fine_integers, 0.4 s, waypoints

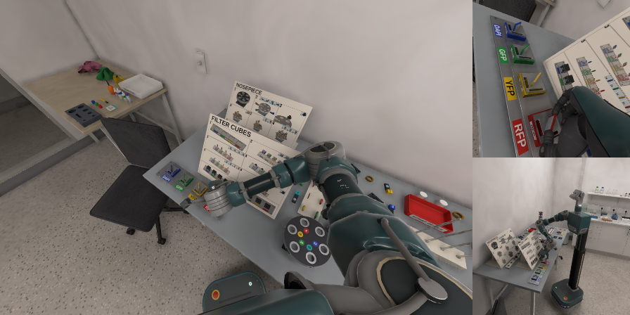R 437 -7 33, -1 3 -100, 100 -7 -1, 16, tips 16 25 106, 17 68 108, 6 45 63, -10 43 56, -22 41 51. Base. Head -14 51. Camera 127 -21 679, 61 -15 -78, -24 -97 0
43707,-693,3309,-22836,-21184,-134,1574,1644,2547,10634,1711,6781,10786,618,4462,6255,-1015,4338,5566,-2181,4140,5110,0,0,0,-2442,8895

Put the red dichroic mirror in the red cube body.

43726,-701,3326,-22873,-21207,-162,1943,1636,2255,10653,1713,7055,10827,618,4463,6248,-1047,4285,5574,-2120,4095,5156,5,55,-5,-2440,8895
